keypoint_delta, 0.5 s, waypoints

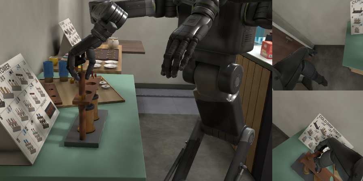R -167 273 953, 1 100 -1, -98 0 -20, 13, tips 14 32 124, 24 61 125, 6 60 124, -10 42 56, -22 41 51. L 121 183 753, 0 100 0, 69 0 72, 96, tips 15 12 123, 21 -106 124, 4 -106 125, -13 -107 122, -28 -104 102. Base. Camera 528, 1 31 95, 100 -4 0

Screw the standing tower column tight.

R501500497485500492511500514t506525490i498488496m499490496r500501500l501500500 L500500499 B500500500
